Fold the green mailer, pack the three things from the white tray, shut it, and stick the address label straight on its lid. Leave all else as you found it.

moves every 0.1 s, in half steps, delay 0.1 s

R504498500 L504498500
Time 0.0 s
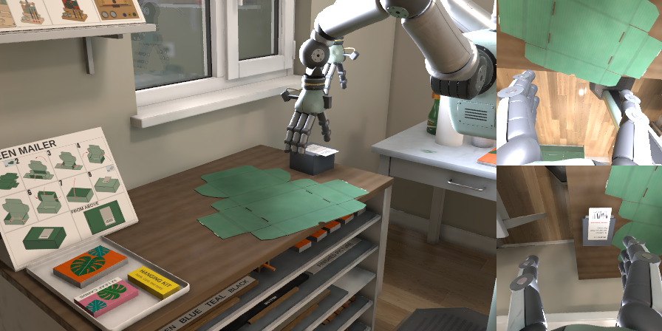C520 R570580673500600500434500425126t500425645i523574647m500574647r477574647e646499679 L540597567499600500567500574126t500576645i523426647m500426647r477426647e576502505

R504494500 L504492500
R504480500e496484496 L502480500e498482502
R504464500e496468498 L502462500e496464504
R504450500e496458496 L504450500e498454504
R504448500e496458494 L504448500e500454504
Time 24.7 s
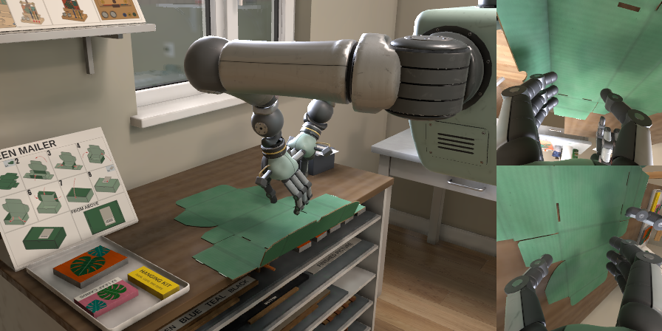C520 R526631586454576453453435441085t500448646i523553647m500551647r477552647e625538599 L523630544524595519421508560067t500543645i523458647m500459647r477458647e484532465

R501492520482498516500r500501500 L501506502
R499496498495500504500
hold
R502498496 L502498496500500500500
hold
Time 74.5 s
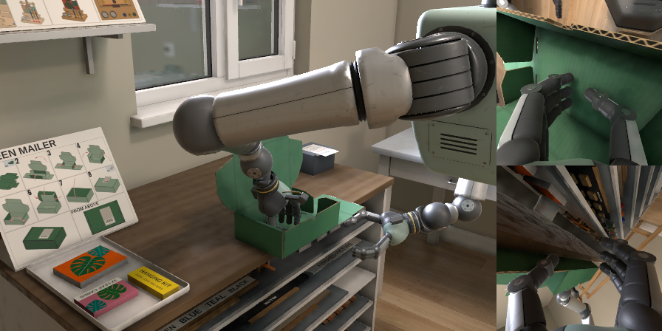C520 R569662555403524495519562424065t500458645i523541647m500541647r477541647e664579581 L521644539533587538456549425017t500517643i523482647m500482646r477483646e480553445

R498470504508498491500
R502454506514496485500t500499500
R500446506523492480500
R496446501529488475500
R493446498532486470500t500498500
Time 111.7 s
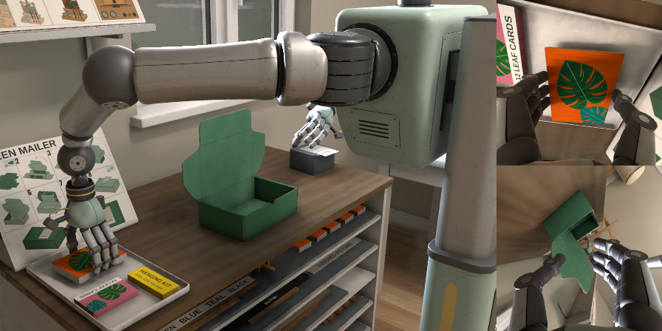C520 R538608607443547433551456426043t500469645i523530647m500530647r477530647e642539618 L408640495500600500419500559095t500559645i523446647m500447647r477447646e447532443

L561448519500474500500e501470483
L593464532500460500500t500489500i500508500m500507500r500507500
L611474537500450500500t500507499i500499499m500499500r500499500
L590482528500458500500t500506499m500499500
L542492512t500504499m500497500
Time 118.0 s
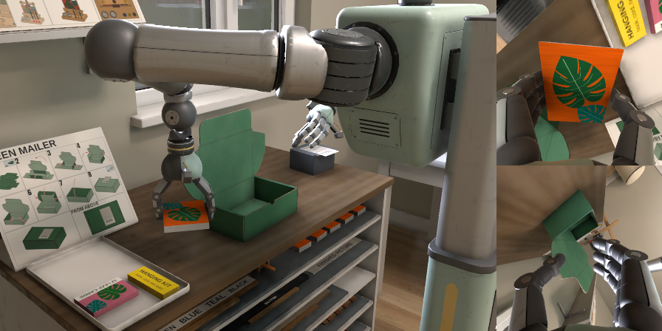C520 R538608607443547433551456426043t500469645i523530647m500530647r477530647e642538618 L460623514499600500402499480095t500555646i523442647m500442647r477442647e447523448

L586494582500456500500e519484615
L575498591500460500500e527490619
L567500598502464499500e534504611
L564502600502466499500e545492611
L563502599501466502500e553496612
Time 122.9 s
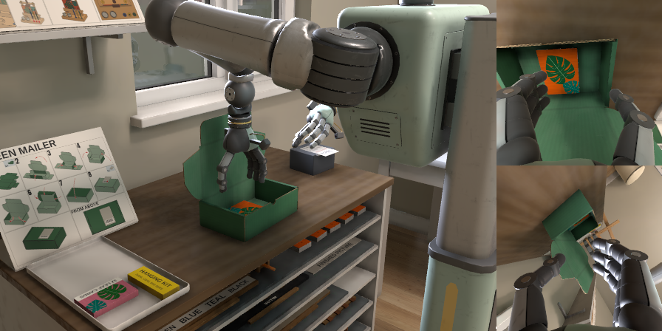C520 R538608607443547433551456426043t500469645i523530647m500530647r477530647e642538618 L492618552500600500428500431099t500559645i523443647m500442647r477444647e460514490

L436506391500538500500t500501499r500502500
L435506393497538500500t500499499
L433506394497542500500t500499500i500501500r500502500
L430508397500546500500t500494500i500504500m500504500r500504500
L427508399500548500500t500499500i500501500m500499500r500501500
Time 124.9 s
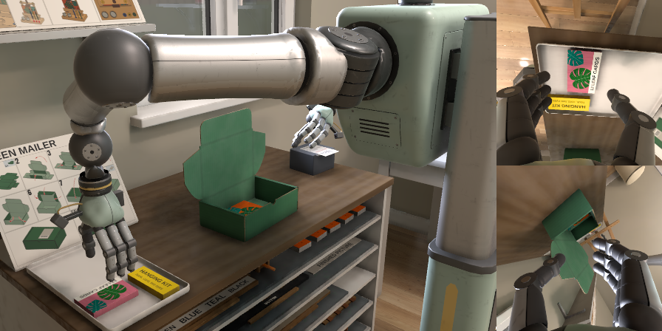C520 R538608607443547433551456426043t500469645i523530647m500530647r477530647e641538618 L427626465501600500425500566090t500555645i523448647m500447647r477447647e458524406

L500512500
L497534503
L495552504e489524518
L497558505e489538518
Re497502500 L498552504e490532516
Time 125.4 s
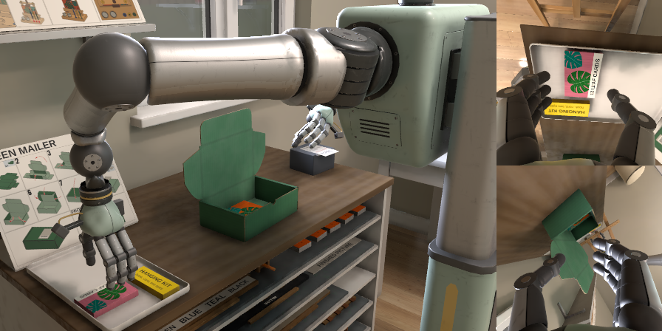C520 R538608607443547433551456426043t500469645i523530647m500530647r477530647e642539618 L426633466500600500425500566090t500555645i523448647m500447647r477447647e456527409

L498540501
L500534500
L502532499
L502524499
hold
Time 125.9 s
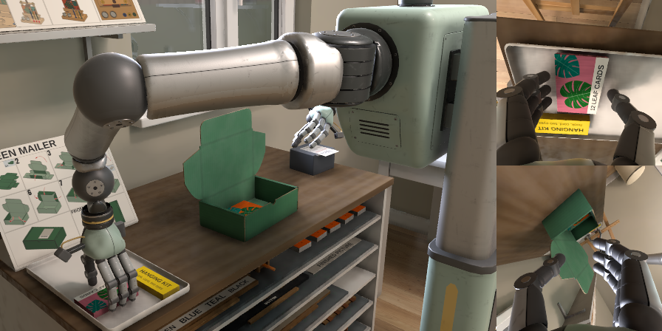C520 R538608607443547433551456426043t500469645i523530647m500530647r477530647e642539618 L425645466501600500425500566090t500555645i523448647m500447647r477447647e454533412

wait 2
Lt500499500
Lt500494500i500503500m500503500r500503500
Lt500488500i500506500m500505500r500506500
Lt500485500i500507500m500508500r500508500
Lt500486500i500507500m500507500r500507500
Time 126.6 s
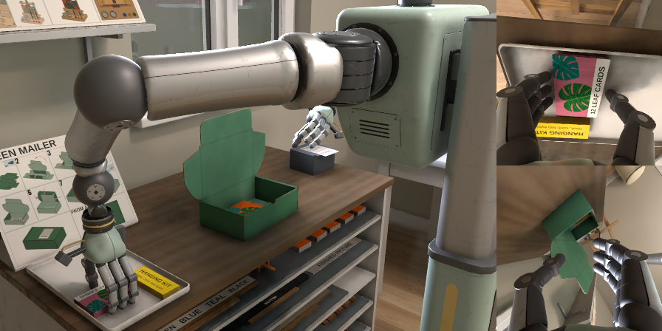C520 R538608607443547433551456426043t500469645i523530647m500530647r477530647e642539618 L425646467500600500425500566082t500549645i523451647m500450647r477450647e454533412

Lt500489500i500506500m500506500r500506500
Lt500491499i500506500m500505500r500506500
Lt500491499i500506500m500506500r500506500
Lt500487499i500509500m500509500r500509500
Li500510500r500510500
hold
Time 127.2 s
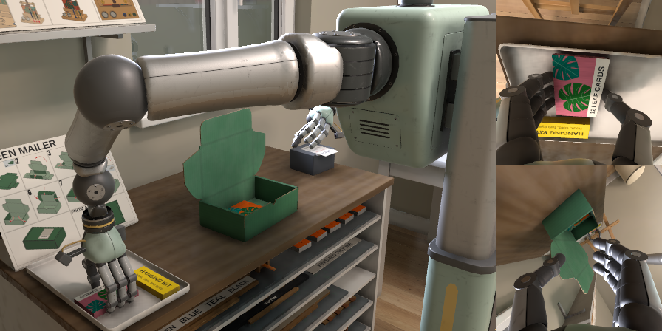C520 R538608607443547433551456426043t500469645i523530647m500530647r477530647e642539618 L425646466500600500425500566069t500543645i523456647m500456647r477456647e454533412

L502488499t500486498
L502464499i500508499
L504442502
L509434508500496500500
L524440525500484500500
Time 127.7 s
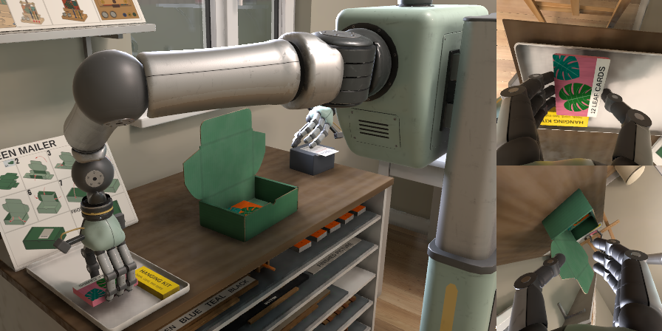C520 R538608607443547433551456426043t500469645i523530647m500530647r477530647e642539618 L425638467500600500425500566069t500543645i523456647m500456647r477456647e455531410

L547454549498470501500
L565468570498458501500
L574476581500452500500e478488551
L578480586500448500500e475486566
L580482584500448500500
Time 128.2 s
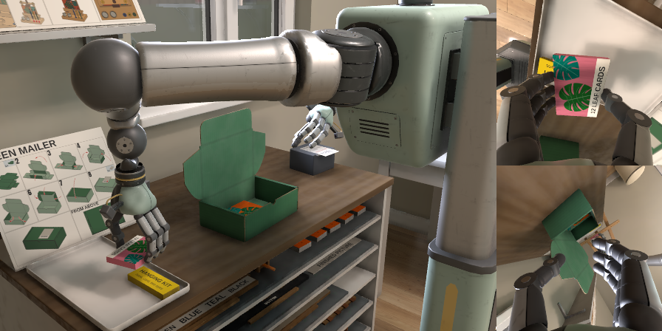C520 R538608607443547433551456426043t500469645i523530647m500530647r477530647e642539618 L441627484500600500407500536069t500543645i523456647m500456647r477456647e453528416

L579482583500448500500
L580480584500446500500e480488588
L578482583500448500500e486476601
L577482587501448502500e493476609
L574486590503450500500e501472612
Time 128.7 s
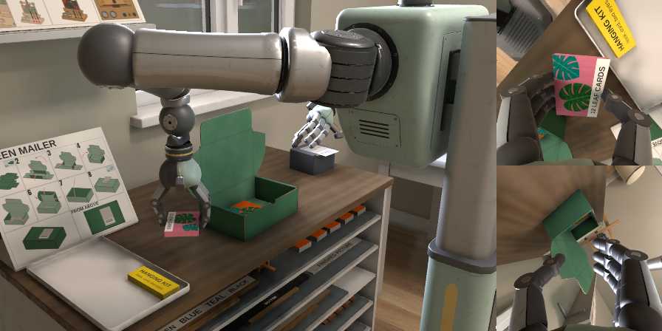C520 R538608607443547433551456426043t500469645i523530647m500530647r477530647e642539618 L462623507500600499401499488069t500543645i523456647m500456647r477456647e448524439

L571490589502454499500e509480616
L567494590500458500500e515496613
L566498596500460500500e527490621
L562500597503462500500e537490618
L559500600503462500500e540500605
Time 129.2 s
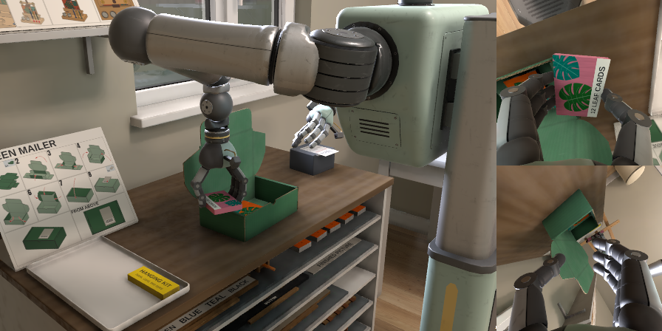C520 R538608607443547433551456426043t500469645i523530647m500530647r477530647e642538618 L481621533500600499414499450069t500543645i523456647m500456647r477456647e451520471

L560502598502464499500
L558502595501466502500e552510598
L553502584501468502500e557496588
L544502570503474500500e551498569
L530500545503484500500e533504542
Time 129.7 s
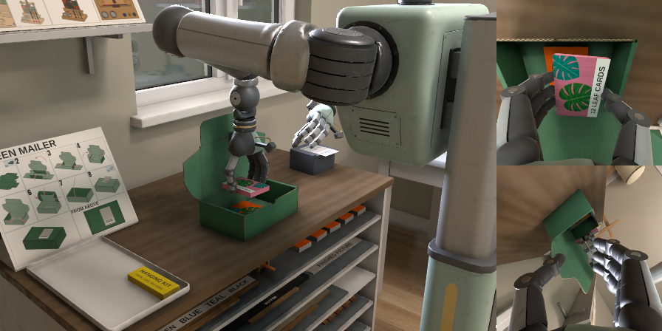C520 R538608607443547433551456426043t500469645i523530647m500530647r477530647e642538618 L496622559500600499434499425069t500543645i523456647m500456647r477456647e464520498

L513498518
L500498500500498500500
hold
hold
L500520497
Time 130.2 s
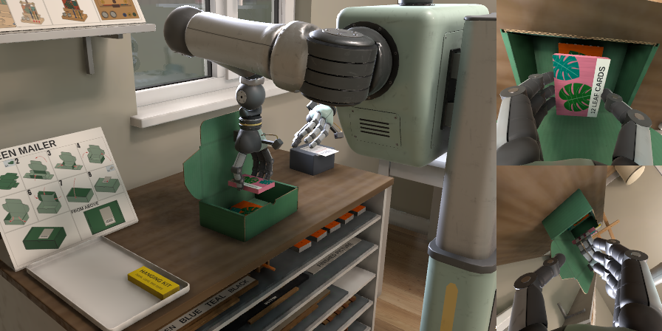C520 R538608607443547433551456426043t500469645i523530647m500530647r477530647e642538618 L499623564500600499438499421069t500543645i523456647m500456647r477456647e469520504

L499544498
L496558498
L497560500
L499552496
L500540497
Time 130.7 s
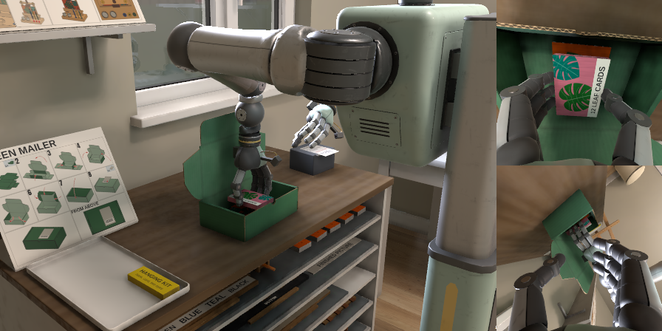C520 R538608607443547433551456426043t500469645i523530647m500530647r477530647e642538618 L498636564500600499438499421069t500543645i523456647m500456647r477456647e470528506

L500530497
L499524498t500490499i500506500m500505500r500506500
L499512498t500497500i500502500m500502500r500502500
L500504497t500501500i500499500m500499500r500499500
hold
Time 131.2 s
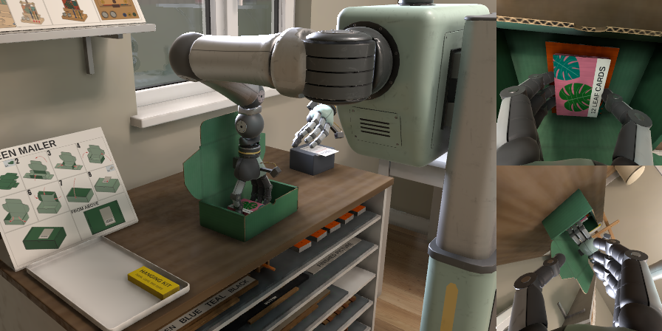C520 R538608607443547433551456426043t500469645i523530647m500530647r477530647e642538618 L498642564500600500438500421070t500544645i523456647m500456647r477456647e470533506

Li500499500m500498500r500498500
Lt500500499i500498500
Lt500502500i500496500m500495500r500496500
Lt500508500i500491500m500491500r500491500
Lt500510500i500489500m500489500r500489500
Lt500506500i500489500m500489500r500489500
Li500495500m500495500r500494500
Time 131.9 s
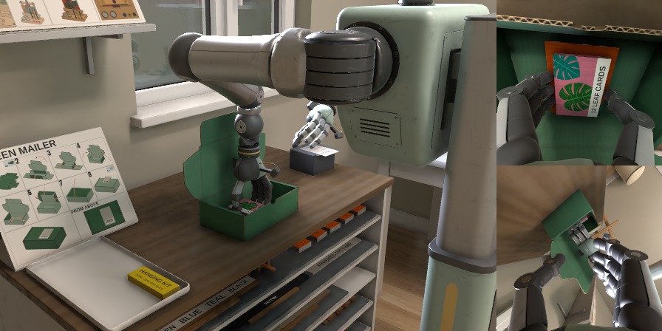C520 R538608607443547433551456426043t500469645i523530647m500530647r477530647e642538618 L498642564500600500438500421083t500551645i523449647m500450647r477450647e470534506

Li500501500m500499500r500498500
Li500504500m500503500r500502500
Li500501500m500501500r500501500
Li500503500m500504500r500504500
Lt500496500m500502500r500502500
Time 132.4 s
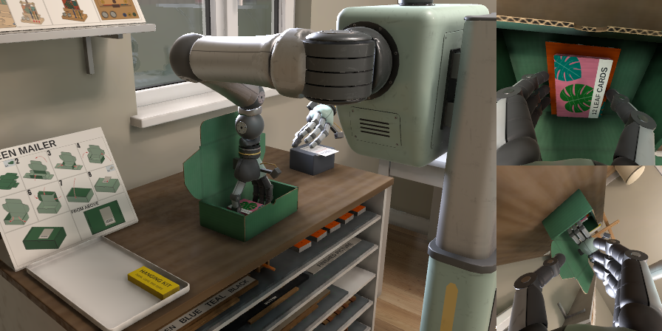C520 R538608607443547433551456426043t500469645i523530647m500530647r477530647e642538618 L498643564500600500438500421089t500553645i523446646m500446646r477445647e471534507

Lt500493501i500504501m500503501r500503501
L500494497t500501500i500501500m500502500r500502500
Re496504501 L502468496t500500501i500502500m500503500r500502500e499474498
L502436496t500498500i500503500m500503500r500503500
L502414496t500502500i500499500m500499500r500501500
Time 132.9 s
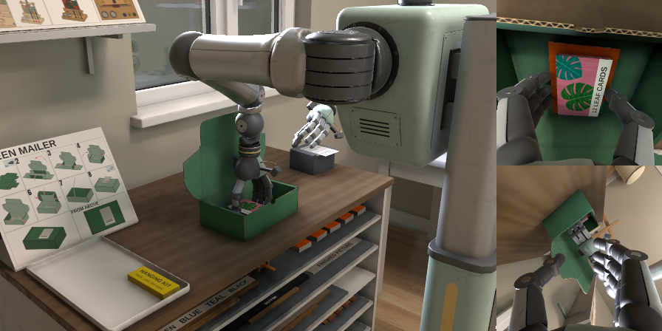C520 R538608607443547433551456426043t500469645i523530647m500530647r477530647e642539618 L498640564500600500438500421084t500551645i523449647m500449647r477448647e470531506

L501408489t500501500i500501500m500501500r500501500
L484422463t500498500i500505500m500505500r500504500
L467442434t500494500i500509500m500509500r500508500e458458438
L449472407500502500500t500490500i500511500m500511500r500511500e448472418
L442496395t500490500i500510500m500510500r500511500e445488405
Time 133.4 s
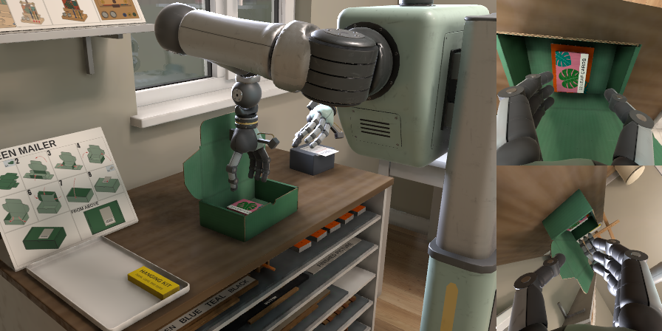C520 R538608608443547433551456426043t500469645i523530647m500530647r477530647e642539618 L495619556499600500438500421078t500549645i523454647m500454647r477453647e464518497

L439506389i500505500m500505500r500505500e449496397
L438506390499502498500t500494500i500504500m500504500r500505500e459498396
L438508390t500501500i500503500m500503500r500504500
L438508393t500497499i500505499m500505499r500506499
L434510391i500501500m500501500r500501500
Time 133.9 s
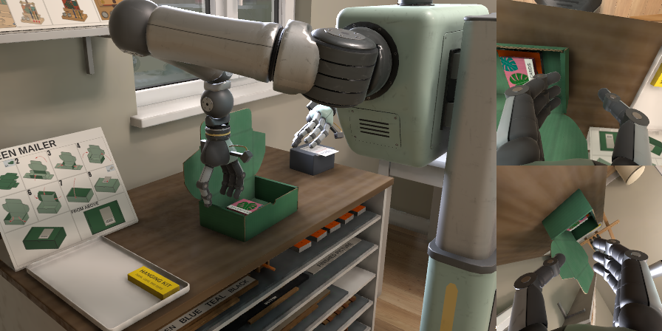C520 R538608607443547433551456426043t500469645i523530647m500530647r477530647e642539618 L478620528500600500437500423059t500540645i523463647m500463647r477463647e451516467

L430510394500502500500t500494499i500502500m500502500r500501500e492504386
L429512398t500499500i500498500m500499500r500498500
L426512400500502500500m500499500
L426514400
L425514403498502501500
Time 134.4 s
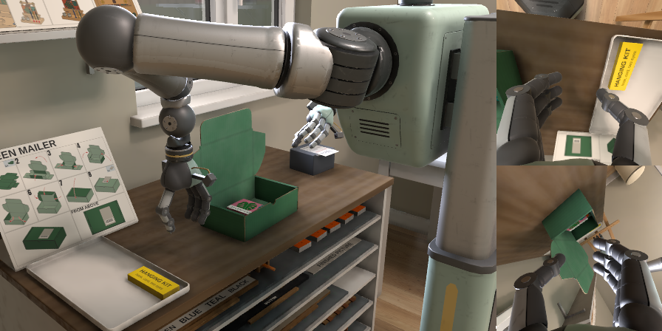C520 R538608607443547433551456426043t500469645i523530647m500530647r477530647e642539618 L459623499500600501436501423054t500537645i523465646m500465646r477465646e449519434

L437512417498502501500e518510429
L454508437e515504453
L474504467498502501500
hold
L500498500500500500500
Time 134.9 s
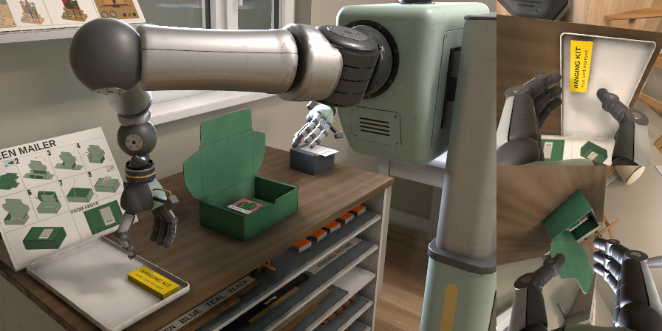C520 R538608607443547433551456426043t500469645i523530647m500530647r477530647e641538618 L444626480500600500434500424055t500537645i523464646m500464646r477464646e453522416

hold
hold
L505520493
L509544489e497528503
L511556485e499542498
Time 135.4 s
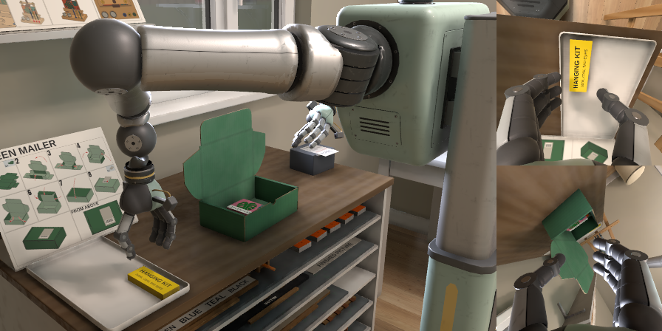C520 R538608607443547433551456426043t500469645i523530647m500530647r477530647e641538618 L444628480500600500434500424055t500537645i523464646m500464646r477464646e453522415

L511556485500498500500e499544496
L509546489
L505534493
L502528496
L503522497
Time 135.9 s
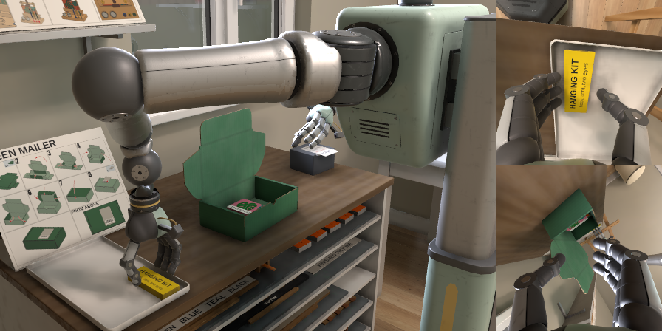C520 R538608607443547433551456426043t500469645i523530647m500530647r477530647e642539618 L446641477500600500435500424055t500537645i523464646m500464646r477464646e453531415

L503512500
L502504499
hold
hold
L496498493
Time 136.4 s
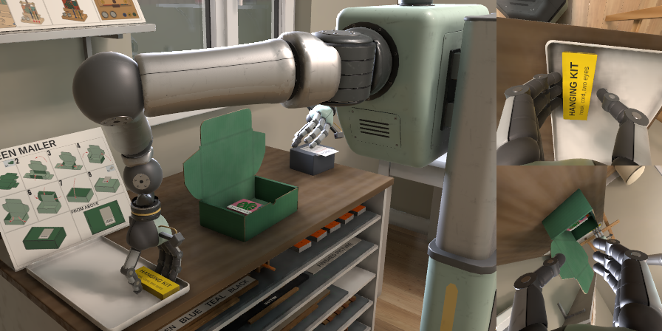C520 R538608607443547433551456426043t500469645i523530647m500530647r477530647e642539618 L446645477500600500435500424055t500537645i523464646m500464646r477464646e453533416

L494498490
L495500491
L499502496
L502504499
L501506502
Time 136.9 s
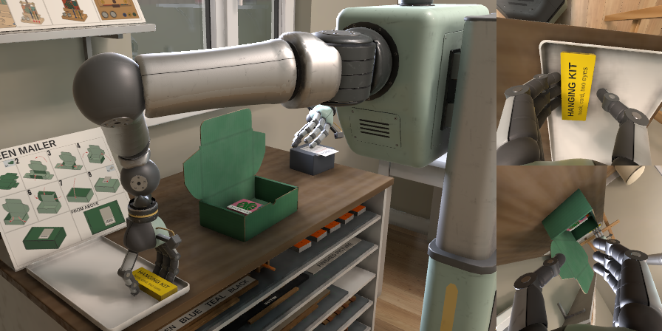C520 R538608607443547433551456426043t500469645i523530647m500530647r477530647e642539618 L445645476500600500435500424055t500537645i523464646m500464646r477464646e453533415

L503504500
L503502500
hold
L502502499t500498500i500501500m500501500r500501500
Lt500495500i500505500m500505500r500504500
Lt500491500i500508500m500508500r500508500
Lt500489500i500511500m500511500r500511500
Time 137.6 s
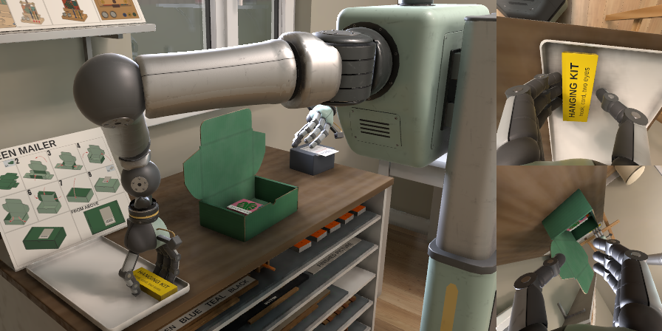C520 R538608607443547433551456426043t500469645i523530647m500530647r477530647e642539618 L445646476500600500435500424051t500535645i523466646m500467646r477466646e453533415

Lt500488500i500512500m500511500r500511500
Lt500498499i500500501m500499500r500500501
Lt500494498i500500499m500500499r500499500
Lt500489497i500502499m500503499r500502499
Lt500486496i500505499m500506499r500504499
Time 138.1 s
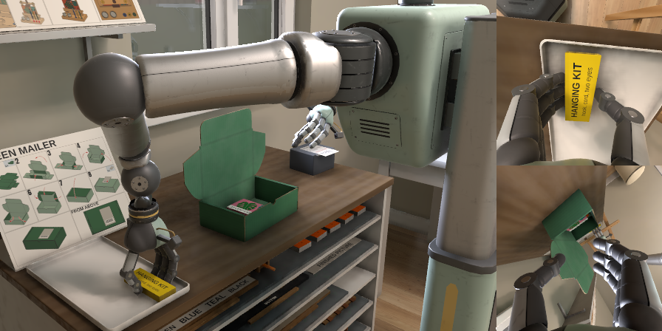C520 R538608607443547433551456426043t500469645i523530647m500530647r477530647e642539618 L445646476500600500435500424042t500531645i523471647m500471646r477471646e453533415

Lr500505499
Lt500487497i500507499m500508499r500507499
hold
hold
L503476497
L503448497
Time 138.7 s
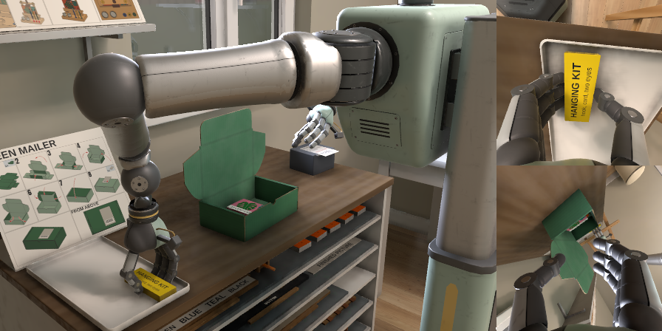C520 R538608607443547433551456426043t500469645i523530647m500530647r477530647e642539618 L445645476500600500435500424040t500529645i523471647m500471646r477471646e453533415

L505432506
L517434517
L539446546e486476533
L558458574500498500500e476476573
L568466589e472480590
